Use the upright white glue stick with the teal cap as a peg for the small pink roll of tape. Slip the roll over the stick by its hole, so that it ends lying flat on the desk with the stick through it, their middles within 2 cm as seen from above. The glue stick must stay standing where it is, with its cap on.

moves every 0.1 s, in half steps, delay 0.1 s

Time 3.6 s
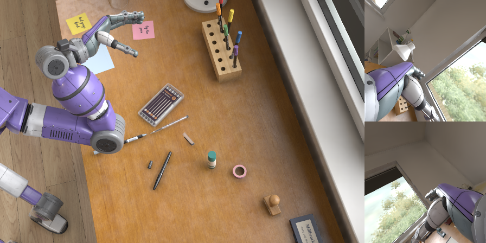C564 R402807289573501569562458434096t515488623i521606624m504606625r487607622e287852265 L459770439599513491492498400096t515512623i521394624m504394625r487393622e433832399

hold
Lm500502500
Li498500500m500519499r500511501
Li496500500m500544485r500542494
Li495500500m502555462r502563467
Lm502540457r503550448
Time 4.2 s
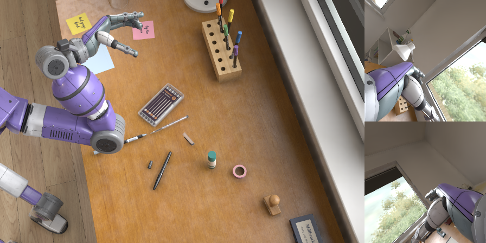C564 R402807289573501569563458434096t515488623i521606624m504606625r487607622e287852265 L459770439599513491492498400085t515512623i518395624m504429617r487424620e433832399

L500500500i498500500m502517470r502522456
Lr501502478
Lm500501494r500500492
Li500501500m500500495
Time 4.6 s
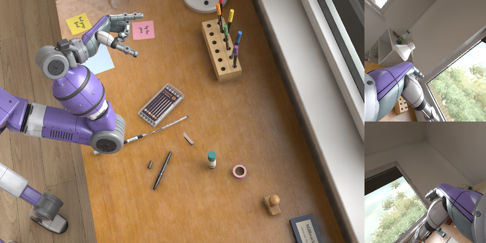C564 R402807289573501569563458434096t515488623i521606624m504606625r487607622e287852265 L459770439599513491492498400071t515512623i515395624m506457579r490460569e433832399

L509506496504504503500t500494501i500506501e497504488
L522516490507512505500t500489501i500511501e494508469
L538528482511522510500t500488501i500514501e491510453
L551538476515528513500t500487500i500514500e487512455
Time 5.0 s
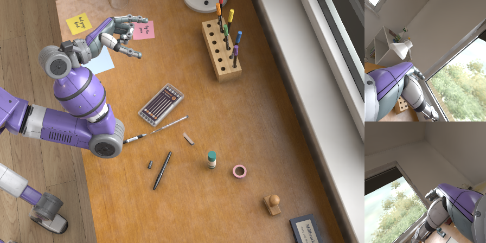C564 R402807289573501569563458434096t515488623i521606624m504606625r487607622e287852265 L462773438598517486485501401058t515504624i516404625m506456574r490460566e432833396

L561546471518532516500t500487500i500512500e485524474
L569552467521536516500t500494500i500506500
L572554466521538516500t500494500i500504500
L571554464522538518500t500495500i500505500
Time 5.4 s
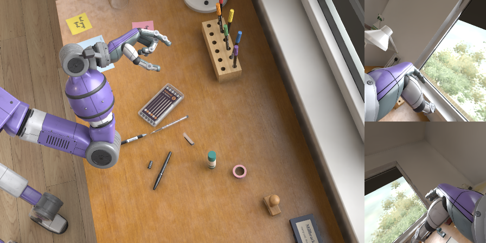C564 R402806289573501569563458434096t515488623i521606624m504606625r487607622e287852265 L476783430588531465460512409039t515492624i516417625m506456574r490460566e429837390

L571556464522540518500t501485499i501515499m500500497r500499498
L571558464522540518500t500501500i500501500m501500500r500499500
L571558464522540518500t499502500i499495500m500500501e498518532
L573560463522540518500r500500501e500512538
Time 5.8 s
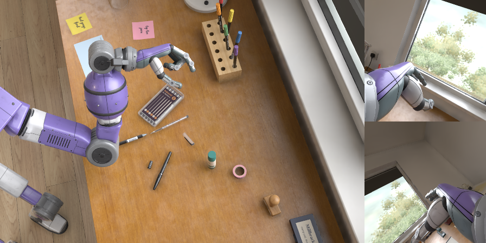C564 R402807289573501569563458434096t515488623i521606624m504606625r487607622e287852265 L491796421569550448433518428029t516485624i516425625m507457573r490459566e428842393

L570560465522538518500
L568562461522540518500
L566564462522540518500
L568566461524540517500
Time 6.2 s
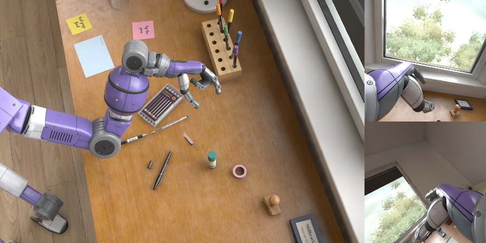C564 R402807289573501569563458434096t515488623i521606624m504606625r487607622e287852265 L504811413544567440413517454034t515487624i515419625m506456574r490459566e428843400

L566568462523538516500
L562568462521538516500
L559574461521538516500
L558580459521534516500
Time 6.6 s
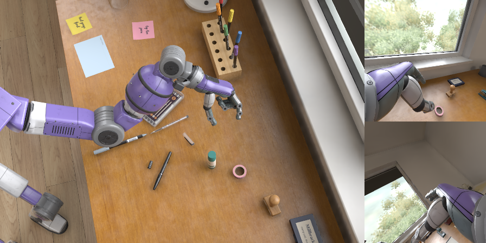C564 R402807289573501569563458434096t515488623i521606624m504606625r487607622e287852265 L517826404516581443402509485034t515487624i515419625m506456575r490459566e431837407

L554588459519528513500
L545592461515522508500
L535590466509512505500
L526586472505506502500
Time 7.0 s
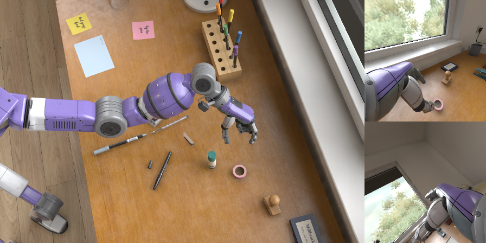C564 R402807289573501569563458434096t515488623i521606624m504606625r487607622e287852265 L527846395497588452400500506034t515487624i515419625m506456575r490459566e434827409

L516574479
L509566482
L503554488
L500538491
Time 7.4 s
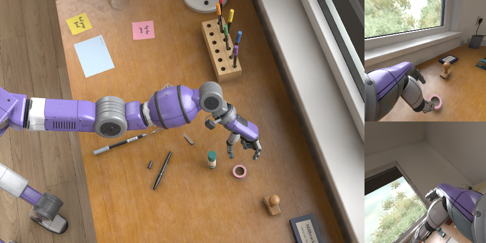C564 R402807289573501569563458434096t515488623i521606624m504606625r487607622e287852265 L530861391496588453400500508034t515487624i515419625m506456575r490459566e435827409

L500522496
L499510498
L500502500
hold
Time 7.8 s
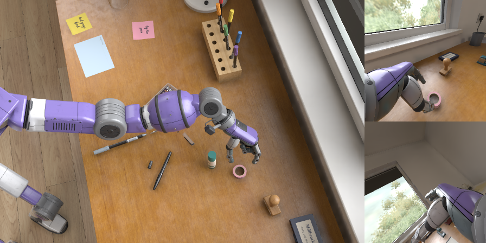C564 R402807289573501569563458434096t515488623i521606624m504606625r487607622e287852265 L530865390497588453400500507034t515487624i515419625m506456575r490459566e434829408

hold
L498510496
L495524489
L492536484
L494540483
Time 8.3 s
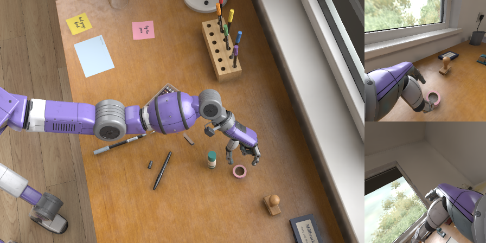C564 R402807289573501569563458434096t515488623i521606624m504606625r487607622e287852265 L529868389497588453400500507034t515487624i515419625m506456575r490459566e433831408

L498534486
L498526487
L498514492
L498506496
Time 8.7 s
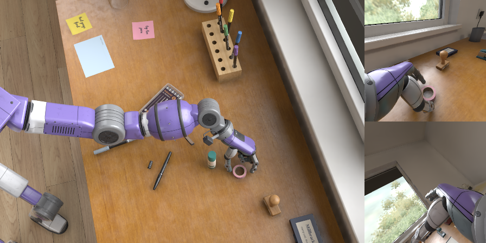C564 R402807289573501569563458434096t515488623i521606624m504606625r487607622e287852265 L529875385497588453400500507034t515487624i515419625m506456575r490459566e432834406

L500502500
Lt500501500
Lt500499500i500501500
Lt500495500i500505500
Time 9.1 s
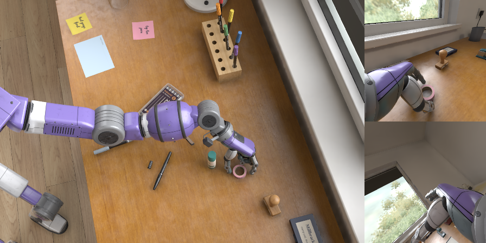C564 R402806289573501569563458434096t515488623i521606624m504606625r487607622e287852265 L528875385497588453400500507034t515487624i515419625m506456575r490459566e432834406

hold
Lt500495500i500505500
Lt500496500i500505500
Lt500496500
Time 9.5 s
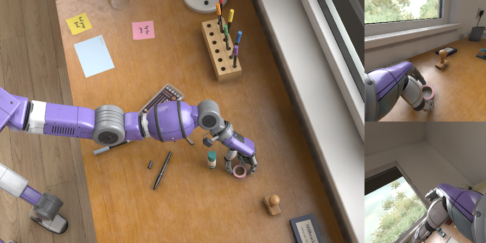C564 R402807289573501569563458434096t515488623i521606624m504606625r487607622e287852265 L528875385497588453400500507028t515484624i515424625m506456574r490459566e432834406

Lt499496500i500504500
Lt499496500i500504500
Lt499499500i500501500
Lt500493499i501506499m500500499r500500499
Lt500488498i501511498m500500497r500500497
Lt500485497i501513497
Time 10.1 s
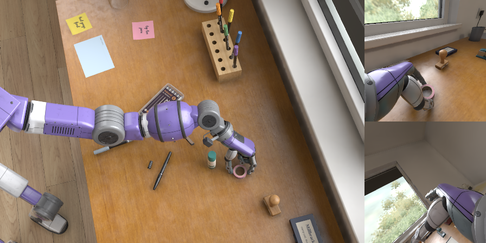C564 R402807289573501569563458434096t515488623i521606624m504606625r487607622e287852265 L528875385497588453400500507025t516482625i515427625m506457574r490459566e432834406

Lt500488498i501510498m500500497r500500497
Lt500492499i501507499m500500497r500500497
Lt500493499i501506499m500500497
Lm500500497r500500497
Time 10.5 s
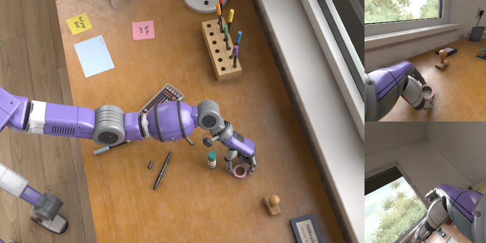C564 R402807289573501569563458434096t515488623i521606624m504606625r487607622e287852265 L528875385497588453400500507023t516481624i515428625m506456570r490459562e432834406

Lm500500497
Lm500500497r500499498
L500488500
L500470500
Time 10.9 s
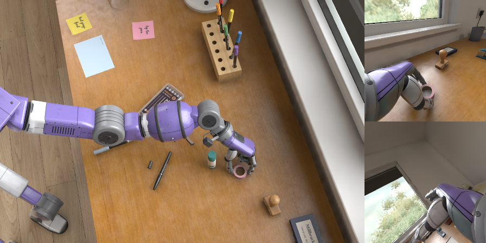C564 R402807289573501569563458434096t515488623i521606624m504606625r487607622e287852265 L528875385497588453400500507023t516481624i515428625m506456566r490459559e432834406

L498446501500504500500
L494428501500508500500
L487414504500512500500
L478404506500516500500
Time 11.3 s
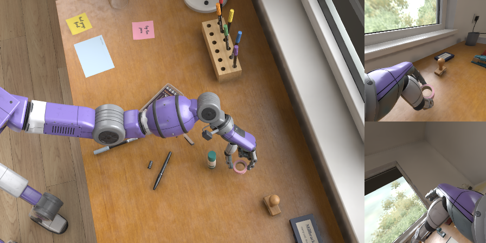C564 R402807289573501569563458434096t515488623i521606624m504606625r487607622e287852265 L527863385495588454401500511023t515481624i515428625m506456565r490458559e433833406

L467406509498518501500t501492499i501508499m500499499r500499499
L453414513499518503500t501490498i501510498r500499498e501490497
L440436518500516500500t501489498i501511498m500499498
L432468519500512500500t501487498i501513497
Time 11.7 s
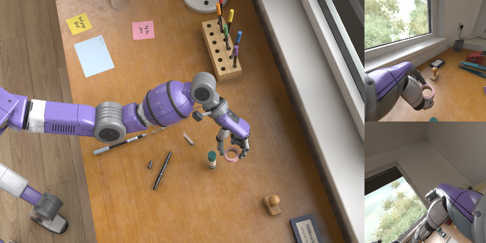C564 R402806289573501569563458434096t515488623i521606624m504606625r487607622e287852265 L519843388490588454403501523023t516480624i515428625m506455564r490457557e434829406

L439504516499508503500t501486498i501514497
L457528512r500500499
L476536505499504503500i502514497
L490534502t501488498i502512498
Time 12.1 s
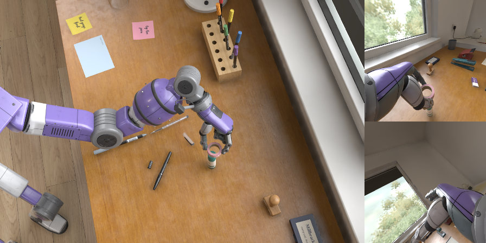C564 R402807289573501569563458434096t515488623i521606624m504606625r487607622e287852265 L508845391488588455404501527023t516480624i515428625m506455563r490457556e430839406

L496522502t500492499i501508499
L498510501t501494499i501506499r500500501
Li501507499m500500501
hold
Lr500500501
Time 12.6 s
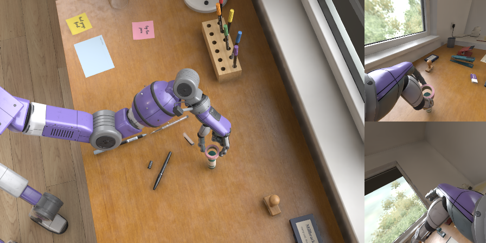C564 R402807289573501569563458434096t515488623i521606624m504606625r487607622e287852265 L507849391487588455404500528024t516481624i515428625m506455564r490457557e428843406

L500504500
L500510500
L500512500
L500512500
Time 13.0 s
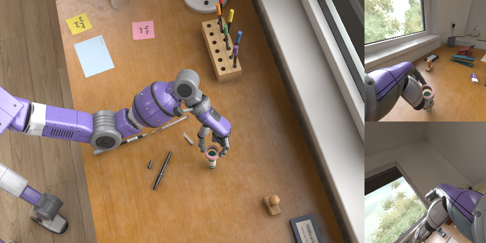C564 R402807289573501569563458434096t515488623i521606624m504606625r487607622e287852265 L507850391487588455404500528024t516481624i515428625m506455564r490457557e428843406

L500512500
L500510500
L500508500
L500510500
